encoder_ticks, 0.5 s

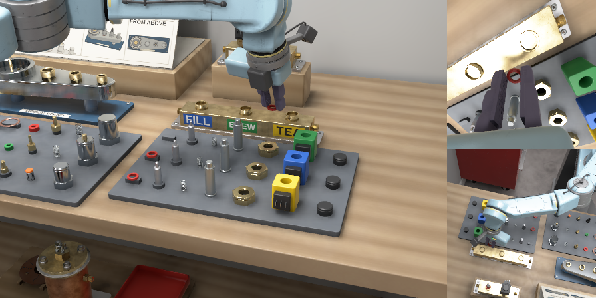R joints 16 80 -77 53 63 89 100, 650 -448 77, 29 -9 -95, -28 -96 0, 17. Torso joints 502. Camera -237 -680 496, 82 31 -49, 34 -94 -3
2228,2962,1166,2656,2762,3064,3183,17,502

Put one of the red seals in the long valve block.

2304,2984,1164,2512,2756,3074,3253,16,502
